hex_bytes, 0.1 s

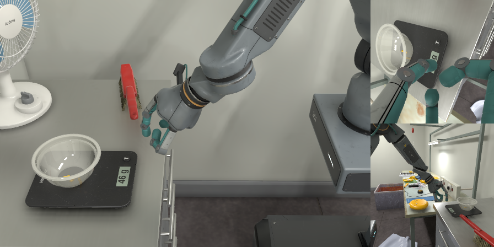R -82 558 685, -60 76 24, 71 65 -28, 9, tips 0 0 147, 16 9 109, -17 9 108. Camera 676, -1 62 79, 100 1 0

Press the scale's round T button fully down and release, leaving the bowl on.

8058237BC800800800EE5800800800800800800800800800
